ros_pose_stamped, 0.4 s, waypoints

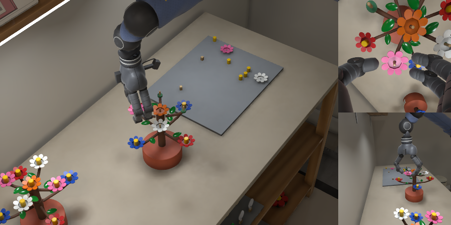R 859 91 212, -3 3 -100, -68 73 4, 56, tips 0 -40 165, 15 39 167, -15 39 167. Base. Camera 306 1153 1390, 27 -65 -71, -93 -36 -3
pose: {position: {x: 0.8586, y: 0.0912, z: 0.2124}, orientation: {x: 0.368, y: -0.930, z: -0.018, w: 0.009}}
gripper: {position: 0.0561}
thumb: {thumb_x: 0.0000, thumb_y: -0.0397, thumb_z: 0.1648}
index: {index_x: 0.0152, index_y: 0.0389, index_z: 0.1669}
middle: {middle_x: -0.0152, middle_y: 0.0390, middle_z: 0.1667}
base: {forward: 0.0000, left: 0.0000, turn_left: 0.000}

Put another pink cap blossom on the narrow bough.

pose: {position: {x: 0.8582, y: 0.0871, z: 0.2330}, orientation: {x: 0.368, y: -0.930, z: -0.018, w: 0.009}}
gripper: {position: 0.0535}
thumb: {thumb_x: 0.0000, thumb_y: -0.0387, thumb_z: 0.1619}
index: {index_x: 0.0152, index_y: 0.0368, index_z: 0.1638}
middle: {middle_x: -0.0152, middle_y: 0.0371, middle_z: 0.1637}
